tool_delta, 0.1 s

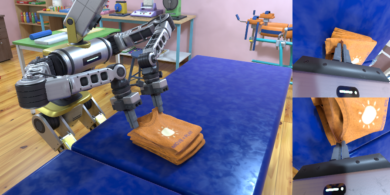R -52 524 863, 30 94 -16, 76 -33 -56, 5. L 48 524 985, 24 94 -24, 76 -33 -56, 4. Base. Camera 615, -1 43 90, 100 1 0

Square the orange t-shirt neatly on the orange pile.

R499496506503500500501 L501496506503500500501 B500500500
